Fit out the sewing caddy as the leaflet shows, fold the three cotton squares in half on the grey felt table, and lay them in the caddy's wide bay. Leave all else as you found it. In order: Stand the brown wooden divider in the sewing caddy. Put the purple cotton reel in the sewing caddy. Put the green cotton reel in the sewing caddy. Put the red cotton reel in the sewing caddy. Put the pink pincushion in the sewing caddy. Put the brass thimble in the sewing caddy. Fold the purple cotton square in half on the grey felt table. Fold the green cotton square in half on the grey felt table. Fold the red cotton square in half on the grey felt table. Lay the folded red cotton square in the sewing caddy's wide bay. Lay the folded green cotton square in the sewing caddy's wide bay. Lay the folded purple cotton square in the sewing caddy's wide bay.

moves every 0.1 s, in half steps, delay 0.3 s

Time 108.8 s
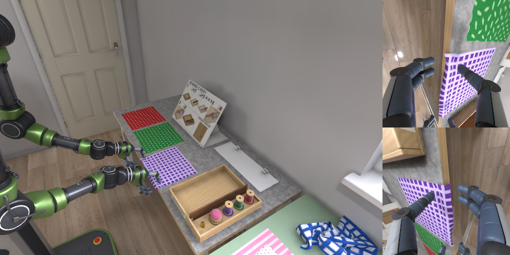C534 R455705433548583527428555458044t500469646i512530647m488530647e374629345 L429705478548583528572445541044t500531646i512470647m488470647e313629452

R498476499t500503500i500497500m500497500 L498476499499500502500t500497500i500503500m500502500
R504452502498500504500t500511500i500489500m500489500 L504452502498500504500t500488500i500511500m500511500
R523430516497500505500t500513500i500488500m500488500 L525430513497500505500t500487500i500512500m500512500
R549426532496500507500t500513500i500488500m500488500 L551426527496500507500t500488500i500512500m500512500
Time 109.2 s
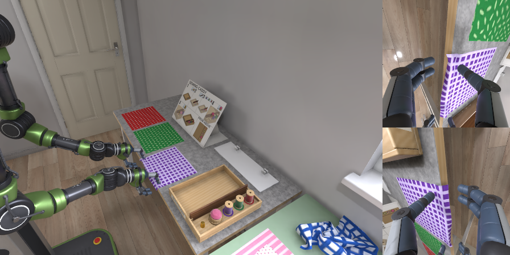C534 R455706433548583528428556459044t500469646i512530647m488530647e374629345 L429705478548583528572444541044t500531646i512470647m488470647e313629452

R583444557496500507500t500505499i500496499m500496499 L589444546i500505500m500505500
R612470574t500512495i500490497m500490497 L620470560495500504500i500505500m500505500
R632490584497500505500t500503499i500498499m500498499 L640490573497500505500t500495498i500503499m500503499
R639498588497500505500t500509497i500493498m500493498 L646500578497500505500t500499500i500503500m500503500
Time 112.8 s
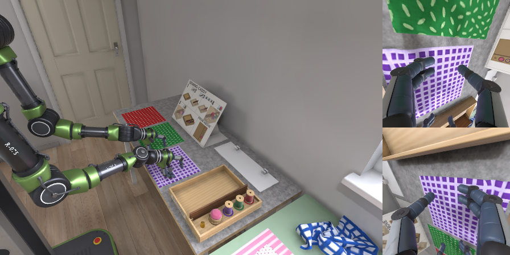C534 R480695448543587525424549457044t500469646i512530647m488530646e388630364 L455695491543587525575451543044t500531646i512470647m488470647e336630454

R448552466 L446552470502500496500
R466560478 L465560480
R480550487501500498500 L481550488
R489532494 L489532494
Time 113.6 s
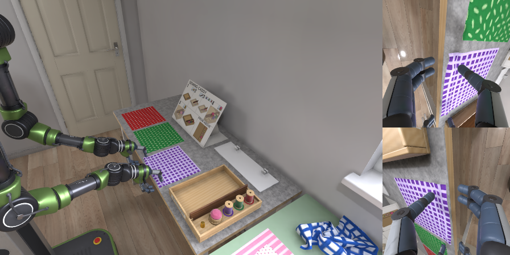C534 R458704434545586525426551457044t500469646i512530647m488530646e375630348 L432704479544586526574449543044t500531646i512470647m488470647e316630452

R500512500 L500510500
R502522501 L502522501
R502528501 L504528502
R500524500 L502526501
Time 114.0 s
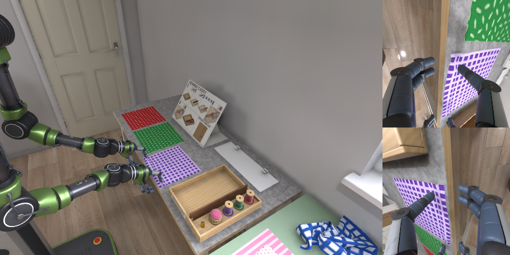C534 R458705434545586526426552457044t500469646i512530647m488530646e375630348 L432705479544586526574449543044t500531646i512470647m488470647e316630452

R500516500 L500516500
R496510498 L496508498
R491504495 L491506495
R487504491 L486504493
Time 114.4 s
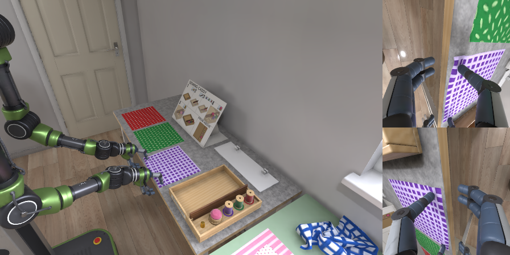C534 R458709435545586526426551457044t500469646i512530647m488530646e377630350 L433709480545586526574449543044t500531646i512470647m488470647e318630452

R483502489 L480504490
R480502487 L475504487
R478500486t500504499 L475502487t500496500
R478500486 L476502485t500495499
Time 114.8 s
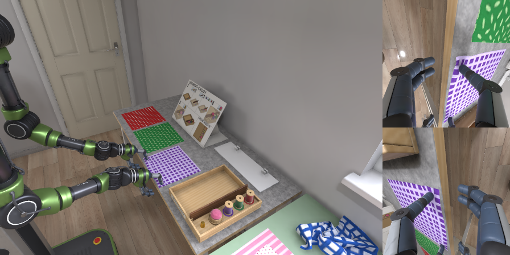C534 R457709434545586526426552458046t500466646i512530647m488530646e377630350 L432709479545586526574448543046t500534646i512470647m488470647e318630452

R481502488t500505499 L481502488t500494499
R486502493 L486502493t500494499
Lt500494499
Rt500505500
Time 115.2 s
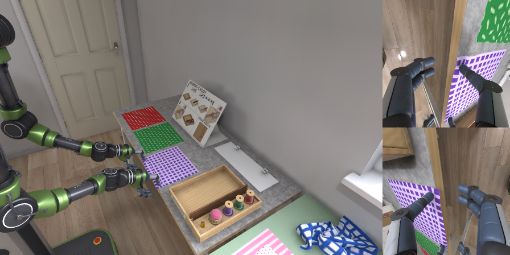C534 R454709432545586526426552458046t500467645i512530647m488530646e375630347 L429709477545586526574448543046t500534646i512470647m488470647e315630452

Lt500494499
hold
Rt500505500
Rt500506499 Lt500494500
hold
Rt500506499
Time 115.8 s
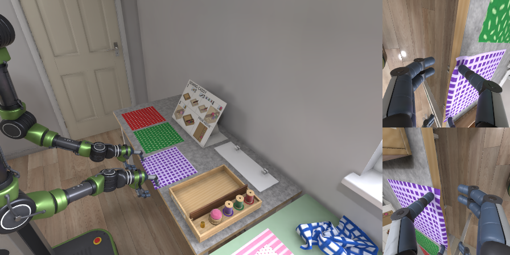C534 R453709432545585526426552458045t500468646i512530647m488530646e375629346 L428709477545586526574448543045t500532645i512470647m488470647e314629452

Lt500494499
hold
R501498498500500500500t500504499i500498500m500499500 L499500497500500500500t500496499i500502500m500502500
R504488500502500496500t500507498i500495499m500496499 L505490496502500496500t500493498i500505499m500505499
R510486503506500488500t500506499 L510488498508500488500
R513490505513500475500t500506499i500496499m500495499 L512492502515500476500t500494499i500505499m500505499
R514498507519500467500t500505500i500496500m500495500 L515498506519500467500t500495499i500505499m500504499
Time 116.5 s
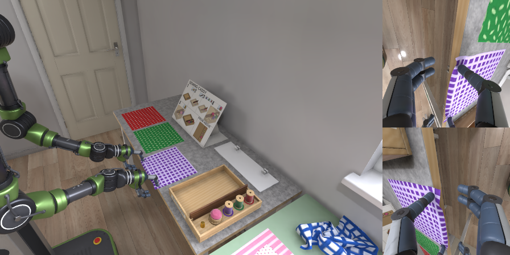C534 R453709432545585526426552458043t500469645i512529647m488529646e375629346 L428709477545585526574448543043t500531645i512471647m488471647e314629452

R514502512520500465500t500502501i500497501m500497501 L517502507520502465500t500501501i500501500m500500501
R515502515517498473500t500501500i500499500m500500501 L521502507515502472500t500494499i500506499m500506499
R515500515509498487500t500510497i500492498m500492498 L519500507507502486500t500499502i500502501m500502501
R515496510498500504500t500503500i500496500m500496500 L516496508498500504500t500498501i500503501m500504500
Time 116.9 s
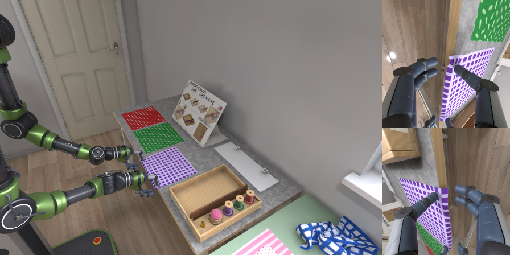C534 R456708432556577531433564462030t500477644i512524646m488524646e375629346 L430708478555577533567436539029t500523644i512477646m488476645e314630452

R512494506490500520500t500501502i500497501 L510494507489500521500t500499501i500502501m500503501
R508492502482500531500t500499502i500501501 L508492506481500533500t500495498i500504499m500504499
R505492503479500536500t500508498i500494499m500494499 L505492503477500540500t500499500i500501500m500499500
R503494504478498538500t500502500i500499500m500499500 L506494501475500539500t500495499i500504499m500504499
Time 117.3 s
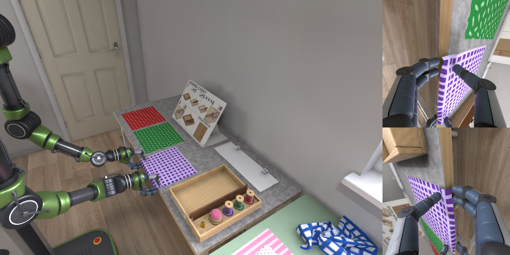C534 R459708435560572534437569464020t500482644i512519646m488519646e377630349 L433708479560572535563431536025t500521645i512480646m488479646e318630452

R503496508482498536500t500507498i500494499m500495499 L507496499478502534500t500502501i500499501m500499501
R499498506487498525500t500510496i500492497m500492497 Lt500496499i500503499m500504499
R498502504494498512500t500513495i500490497m500490497 L502502496t500490496i500508497m500508497
R494504499500500500500t500509497i500493498m500494498 L497504496500502500500t500483493i500514495m500514495
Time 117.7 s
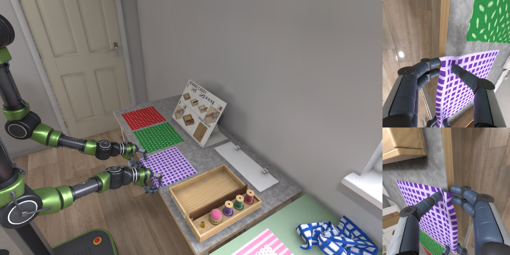C534 R460707435545586525425551458016t500484644i512517646m488517646e377630350 L434707480543586526575450544018t500518644i512483646m488482646e319630452

R491506495506500489500t500503500i500497500m500498500 L492506494506500492500t500483493i500513496m500513496
R488506494508500484500t500499501i500499500m500500501 L487506491510500485500t500489496i500509497m500509497
R486508493513500480500t500500501 L487508491512500481500t500496500i500506499m500505499
R487508491514500478500i500499500m500499500 L486508493514500478500t500501502i500501500m500501500
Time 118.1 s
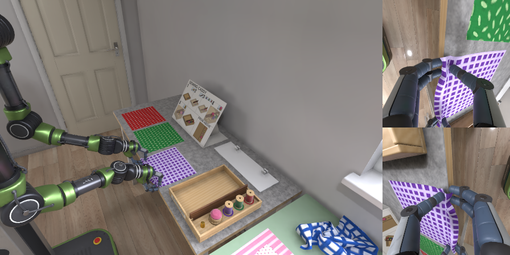C534 R460707435539589522422545456007t500489642i512513645m488514645e378630351 L434707480539590522578456545009t500513642i512486645m488486645e321630452

R486506493515500476500 L486508493513500475500t500503502i500498501m500498501
Rt500504499i500498500m500498499 L488506492509502482500t500501501i500499500
R492500498506498489500t500506498m500498499 L494502495506502489500t500498500m500499501
R494490499t500507498i500497499m500497499 L496492495i500501500m500501500
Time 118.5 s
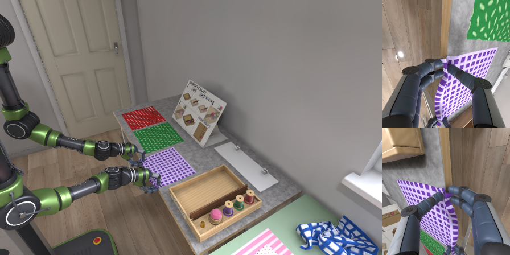C534 R458707434549583528428556459010t500486645i512512645m488513646e376630349 L433707479548583528572445542004t500511643i512490644m488490644e318630452

R495484497t500507498i500497499m500497499 L496484498502500496500t500495499i500502500m500502500
R496484498t500506498i500496499m500496499 L496484498t500495498i500503499m500503499
Rt500503499i500498500m500498500 Lt500495498i500504499m500504499
Rt500499501i500500501m500500501 L496496498
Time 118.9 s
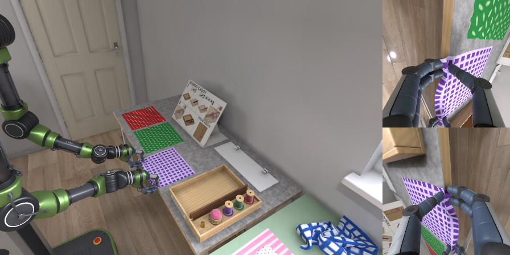C534 R457707434554579530432562461003t500490643i512510645m488511645e376630348 L432707478553579530569439539005t500512643i512489645m488489645e316630452

Rt500497502i500502501 Lt500500501i500500501m500500501
Rt500497502m500502501 Lt500503502i500498501m500498501
Ri500502501 Lt500504502i500498501
Rt500493501i500505501m500504501 Lt500503502i500498501m500498501
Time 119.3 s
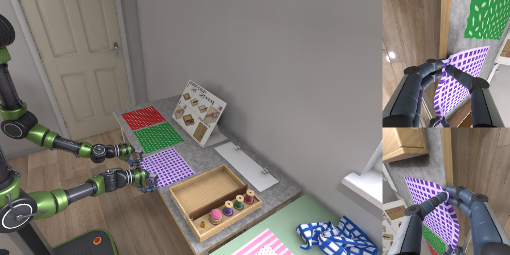C534 R457705434554579531432562461000t500493643i512508645m488509645e375629347 L432705478553579531568438539000t500506641i512493644m488493644e315630452

Rt500499501i500501501m500501501 Lt500503503i500498502m500498502
Rt500502501i500497501m500498501 Lt500499502i500501502m500502502
Rt500503501 Lt500497501i500503501m500503501
Rt500504500i500495500m500496500 Lt500495500i500505500m500505500
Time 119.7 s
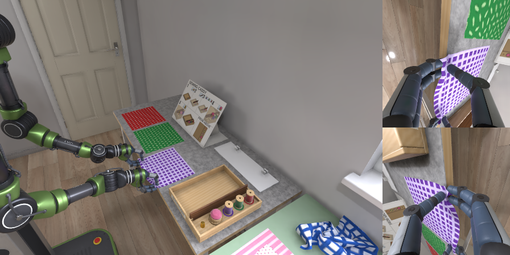C534 R457705434554579531432562461006t500488645i512511646m488512646e375629347 L432705478553579531568438539003t500510644i512491645m488490645e315630452

Rt500505500i500494500m500495500 Lt500495500i500506500m500506500
R495492497499500502500t500505500i500495500m500495500 L495492497t500495500i500505500m500506500
R488480492t500505500i500494500m500495500 L489480494499500502500t500494500i500506500m500506500
R484468487496500507500t500506499m500494499 L484468492497500505500t500497499i500503499m500503499
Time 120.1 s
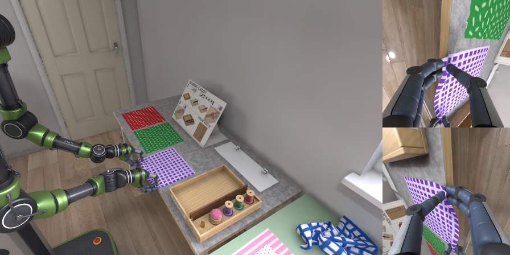C534 R457705434554579531432562461000t500492645i512507647m488509646e375629347 L432705478553579531568438539000t500508646i512493647m488493647e315630452

R482460486494500512500t500502499m500493499 L482460491494500512500t500495498i500504498m500504498
R484458487492500516500t500504498i500495498m500496499 L482458491491500518500t500494498i500505498m500505498
R484458492490500520500t500505498 L484460492490500520500
R488470494492500516500m500497498 L488468492492500516500
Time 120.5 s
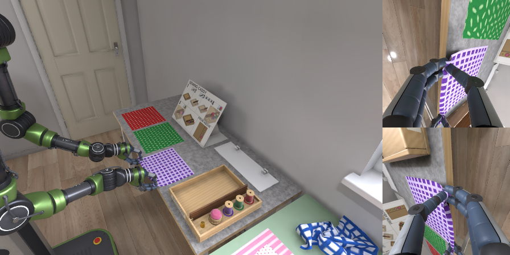C534 R456702433552580530431560460000t500493647i512505648m488507648e374629345 L430702477552580530569440540000t500507647i512495648m488495648e313629452

R490482497
R496492500497498505500
hold
hold
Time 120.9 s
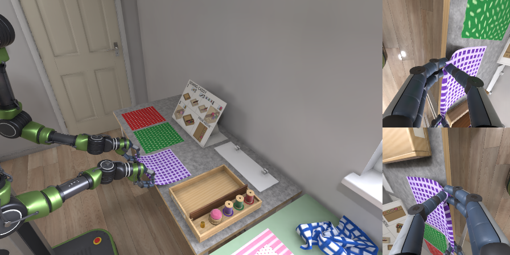C534 R453697431544586526425551458000t500493647i512505648m488506648e372628342 L428697476544586526574449543000t500506647i512495648m488495648e309629452

R498498499
hold
R496494495499502502500 L496494498496500503500
R488482492494502508500 L488480494493500510500
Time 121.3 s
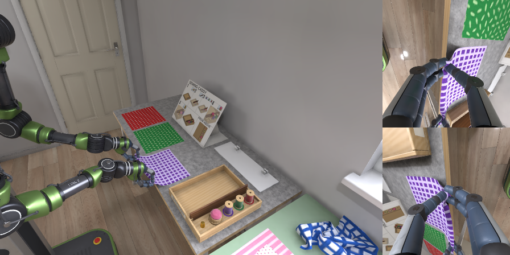C534 R453696431543587525425550457000t500493647i512505648m488506648e371628341 L427696476543587526575450543000t500506647i512495648m488495648e309629452

R478466486489500517500 L479464489489500517500
R465450480484500526500 L468448483484500526500
R457440475482500531500 L460440477482500531500
R452436475480500535500 L456436472480500535500
R453436478480498535500 L456436472480502535500
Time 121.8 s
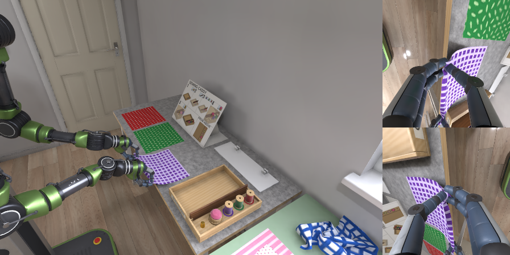C534 R452694430540589523423546456000t500493647i512505648m488506648e371628341 L426694475539589523577454545000t500506647i512495648m488495648e308628452

R456444480482498531500 L461444475481502533500
R465454484486498527500 L470454480484502526500
R479470489491498518500 L480470487489502517500
R493486496 L493486496
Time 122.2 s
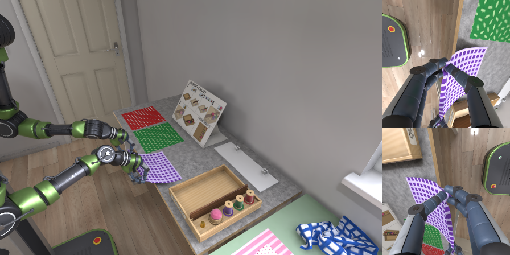C534 R445685426524596513416527453000t500493647i512505648m488506648e370628339 L419685471523596514583473549000t500506647i512495648m488495648e306628452

R512498506496500507500 L512498506496500507500
R530504516494500508500 L527504517495500509500
R545508526493500510500 L543508525494500511500
R553510532492500512500 L550510530494500512500
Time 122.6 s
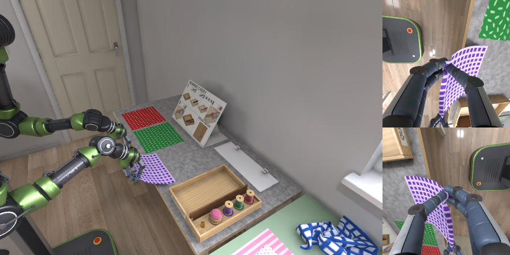C534 R441679424512599508414514451000t500493647i512505648m488506648e370628340 L415679469513599507586486549000t500506647i512495648m488495648e307628451

R551510528494500512500 L548510529494500512500
R540508523495500509500 L540508523494500511500
R523504512497500505500
R511500506 L509500505
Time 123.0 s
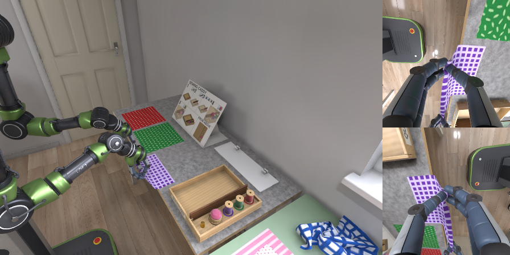C534 R446680427507600504414508450000t500493647i512505648m488506648e375630348 L421680472507600504587492549000t500506647i512495648m488495648e316630451

R502498501
hold
hold
L500500500
